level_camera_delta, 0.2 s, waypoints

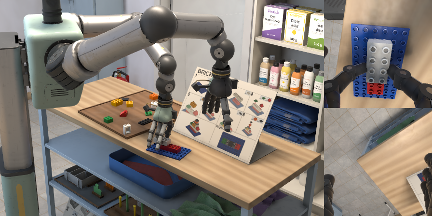R 192 692 1533, 0 100 0, -28 0 96, 126, tips 0 -75 145, 23 74 147, 0 74 147, -23 74 147. L 14 924 1839, -1 100 0, 53 1 85, 25, tips 0 21 144, 23 -78 145, 0 -21 146, -23 -89 140. Base. Camera 1835, 0 39 92, 100 -1 0

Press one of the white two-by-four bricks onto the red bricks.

R500500500500500500500 L499498500500500500485t500476490i500500500m500537481r500499500 B500500500
